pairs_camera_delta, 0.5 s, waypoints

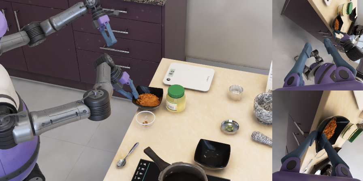R -9 26 1940, 61 67 42, 77 -38 -52, 4. L -118 -234 2080, 43 90 4, 40 -15 -90, 38. Camera 1326, -4 -76 -65

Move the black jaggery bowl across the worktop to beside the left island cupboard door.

R: position x=+0 y=+3 z=+2 rotation rx=+0.0 ry=+0.2 rz=-0.3 grip=+24 | L: position x=+0 y=+0 z=+0
